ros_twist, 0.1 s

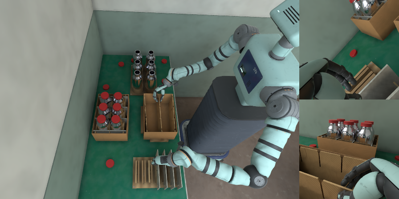R 501 -46 117, 0 66 -75, 100 0 0, 8, tips 13 29 105, 20 49 105, 5 50 105. L 528 363 151, 1 -1 -100, -100 1 -1, 16, tips 13 -25 105, 20 -54 105, 5 -53 105. Base. Camera 640 567 1086, -7 -54 -84, -100 3 6

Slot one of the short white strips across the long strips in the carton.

right_twist: {linear: {x: 0.000, y: 0.000, z: 0.000}, angular: {x: 0.00, y: 0.00, z: 0.00}}
right_gripper: {position: 0.008}
right_thumb: {thumb_x: 0.000, thumb_y: 0.000, thumb_z: 0.000}
right_index: {index_x: 0.000, index_y: 0.000, index_z: 0.000}
right_middle: {middle_x: 0.000, middle_y: 0.000, middle_z: 0.000}
left_twist: {linear: {x: 0.000, y: -0.001, z: -0.069}, angular: {x: 0.08, y: 0.01, z: 0.09}}
left_gripper: {position: 0.016}
left_thumb: {thumb_x: 0.000, thumb_y: 0.000, thumb_z: 0.000}
left_index: {index_x: 0.000, index_y: 0.000, index_z: 0.000}
left_middle: {middle_x: 0.000, middle_y: 0.000, middle_z: 0.000}
cmd_vel: {linear: {x: 0.000, y: 0.000}, angular: {z: 0.00}}
